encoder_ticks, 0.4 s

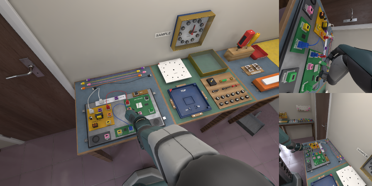R joints -98 28 131 -31 -56, 7 516 80, 44 49 -76, -76 65 -3, 3, tips 18 34 107, 18 58 109, 7 45 62. Torso joints 640. Base. Head 77 58. Camera -45 240 742, 11 51 -85, 98 -22 0
933,2372,3538,1695,1406,3,18,34,107,18,58,109,7,45,62,640,0,0,2048,2928,2712

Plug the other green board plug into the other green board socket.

934,2372,3538,1695,1401,0,18,46,99,21,44,100,7,46,60,640,0,0,2048,2926,2712
